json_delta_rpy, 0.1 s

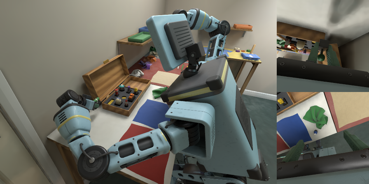R 347 -257 1111, 0 0 -100, 0 -100 0, 110. L 599 255 867, 13 -72 -68, 98 19 -1, 23. Base. Camera 60 650 1374, 44 -71 -55, -84 -54 3

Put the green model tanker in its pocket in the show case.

{"left": {"position": {"x": -5.1, "y": -11.1, "z": 4.1}, "grip": 0.15}}
